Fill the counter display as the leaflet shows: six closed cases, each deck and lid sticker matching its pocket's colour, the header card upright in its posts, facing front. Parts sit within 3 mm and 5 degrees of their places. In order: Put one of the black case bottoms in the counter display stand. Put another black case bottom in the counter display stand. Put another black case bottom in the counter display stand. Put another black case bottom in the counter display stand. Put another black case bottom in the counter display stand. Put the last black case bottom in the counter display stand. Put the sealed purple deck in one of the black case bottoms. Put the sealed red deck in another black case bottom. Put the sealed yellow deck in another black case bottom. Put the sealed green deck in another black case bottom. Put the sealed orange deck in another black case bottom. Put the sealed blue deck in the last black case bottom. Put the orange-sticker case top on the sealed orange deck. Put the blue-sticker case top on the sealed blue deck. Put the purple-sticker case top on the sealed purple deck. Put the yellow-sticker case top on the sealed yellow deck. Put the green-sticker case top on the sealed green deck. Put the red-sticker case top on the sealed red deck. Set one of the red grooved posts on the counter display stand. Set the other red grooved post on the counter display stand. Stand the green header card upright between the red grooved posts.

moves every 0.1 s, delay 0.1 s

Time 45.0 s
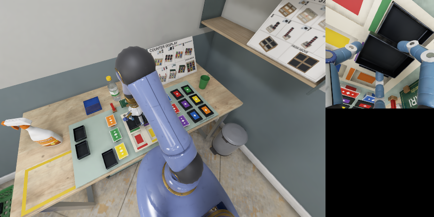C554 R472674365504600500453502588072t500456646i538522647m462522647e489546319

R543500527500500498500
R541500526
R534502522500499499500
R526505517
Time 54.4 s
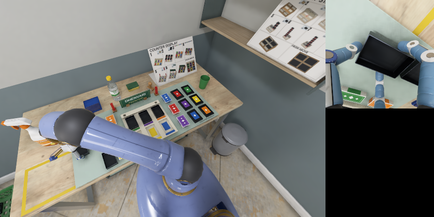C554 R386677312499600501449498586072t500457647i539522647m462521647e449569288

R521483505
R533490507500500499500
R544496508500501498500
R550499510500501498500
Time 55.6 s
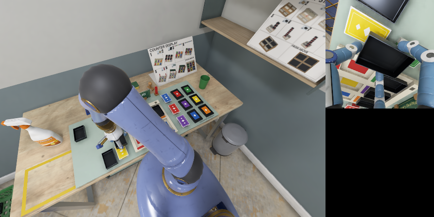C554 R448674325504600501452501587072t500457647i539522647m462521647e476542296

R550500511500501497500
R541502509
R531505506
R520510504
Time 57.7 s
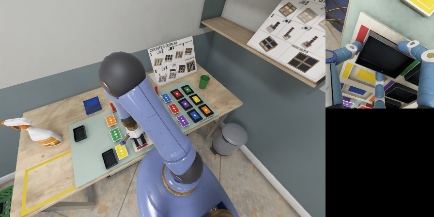C553 R465681329507600499454504589071t500457647i539522646m462521646e480543305

R499501501500500502500
R500501501501500504500
R501502500501500505500
R502503500500500504500i496499500
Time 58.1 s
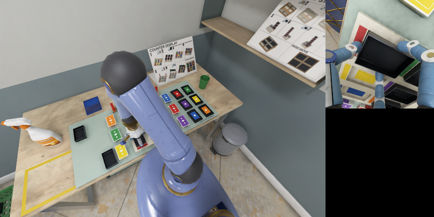C553 R465682330502600500454501589072t500456647i539521646m462521646e482543307

R502502499
R501502499500500501500t500503500i497499500m504499500
R501502499t500501500i499499500m501499500
Rt500499500i500499500m499500500
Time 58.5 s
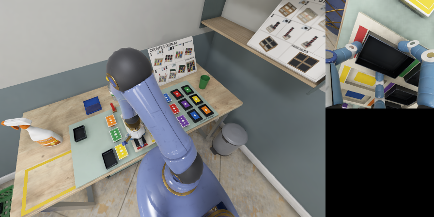C553 R465682330500600500454500589072t500457647i539522647m462521646e483543308

Rt500498500i501500500m498500500
Rt500497500i502501500m497501500
Rt500497500
Rt500494500i505503500m494504501
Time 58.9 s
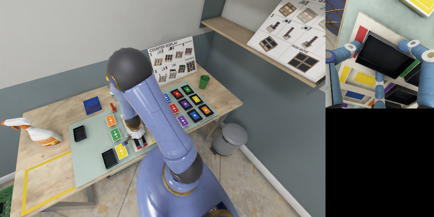C553 R465682329499600500454499589076t500453647i540522646m461522646e483543308

Ri506504500m493504501
Rt500497500i506504500m492505501
Ri505504500m492505501
Ri501501500m492505501
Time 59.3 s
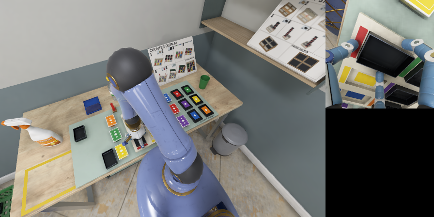C553 R465682329500600500454499589087t500449647i547527646m457524646e483543308

Ri498499500m492505501
hold
hold
R500492500
R498484501t500499500
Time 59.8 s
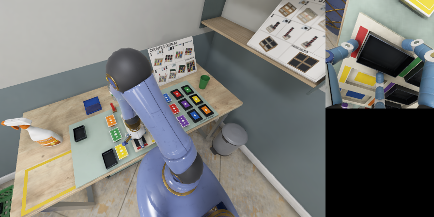C554 R465681329500600500454500589089t500449647i544526646m452528647e484542306

R491485501m501499500
R481492502m504498500
R469497503
R459499504m503498500
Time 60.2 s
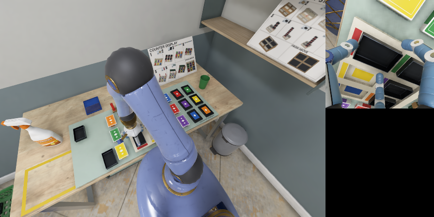C554 R457676330500600500454500589088t500448647i544526646m454527647e483541303

R453500504
R449500505
R449500505
R449500505
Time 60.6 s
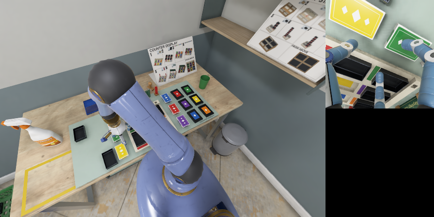C554 R432676332500600500454500589087t500448647i544526646m455526647e472548302

R448501505
R448501505500499501500
R449500505
R449500505
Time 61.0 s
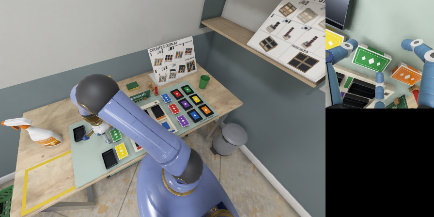C554 R409676335501600500453501588087t500448647i544526646m455526647e461558302

R448500506
R449500506
R449500506
R449501506501499501500
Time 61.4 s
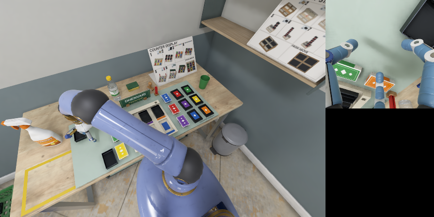C554 R389676337501600500453500588087t500448647i544526646m455526647e451573303

R453501506
R459501505
R472502504
R484504503500500501500
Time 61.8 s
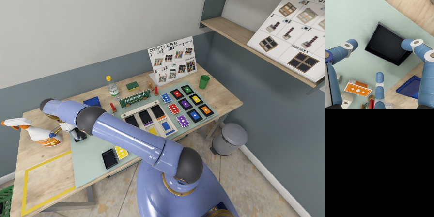C554 R372677338501600501452500588087t500448647i544526646m455526647e444594305

R493503502
hold
hold
hold
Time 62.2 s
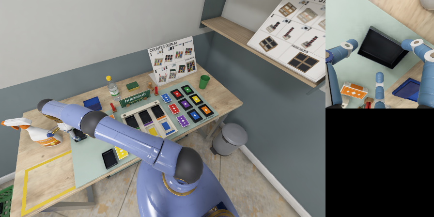C553 R370677338500600501452500588087t500448647i544526646m455526647e443598306

R500507498
R500513496
R500514497
R500511500
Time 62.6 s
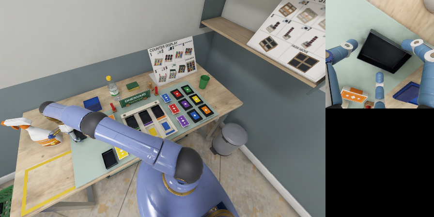C553 R370683337501600501452500588087t500448647i544526646m455526647e442600305

R500506501
R500502500
hold
Rt500505500i495497500m504498500
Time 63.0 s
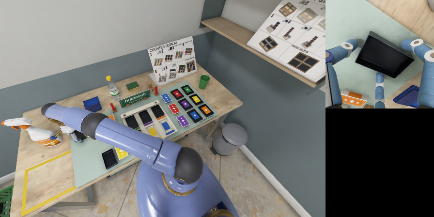C553 R370684337500600501452500588087t500448647i544526646m455526647e442601305

Rt500511500i490494500m509495500
Rt500512500i489494500m510494500
Rt500507500i495497500m506496500
Rt500502499i496498499m504498499
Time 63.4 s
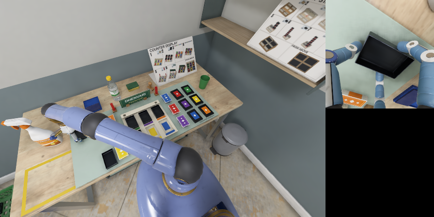C554 R370684337500600501452500588072t500456647i538521646m461522647e442601305

Rt500502499i495497499m505497499
hold
Rm505498499
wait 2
R500498500
R500495500
R502487500
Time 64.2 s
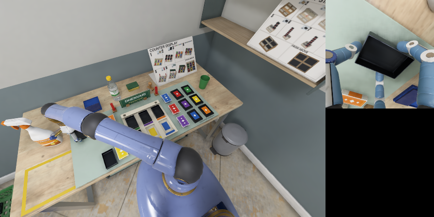C554 R370683337500600501452499588072t500456647i538521646m461522647e442600305

R506479500
R513477500
R521482501
R533490501
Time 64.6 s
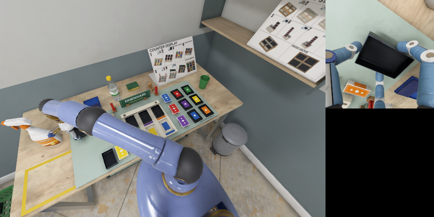C554 R377674338500600501452499588072t500456646i538521646m461522647e445586304

R544496500500500499500e517454493
R550498500500500498500
R552499500
R553499501
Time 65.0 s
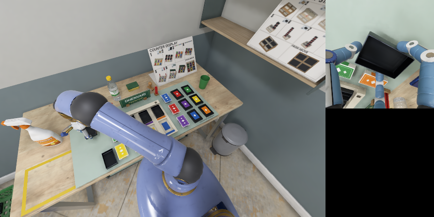C554 R399674338500600501452499588072t500456646i538521646m461522647e454566302

R553499501500500498500
R553500501
R552500501
R552500501499500498500
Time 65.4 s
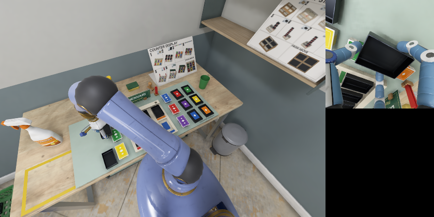C554 R423674339501600501452500588072t500456646i538521646m461522647e465554302

R553500501499500497500
R551500502
R552499502
R552499501500500498500
